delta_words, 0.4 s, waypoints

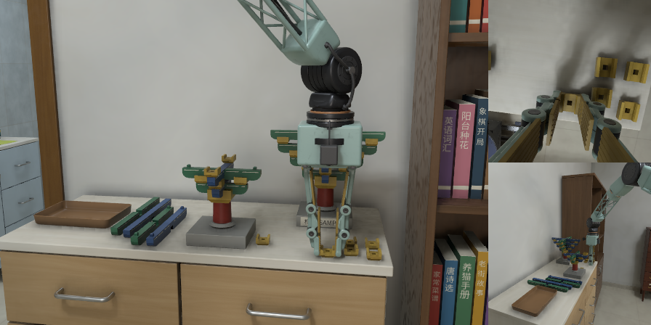R 165 350 948, 1 100 0, 98 -1 -18, 28. Camera 378, 0 19 98, 100 1 0

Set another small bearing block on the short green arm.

R up 7 close 28
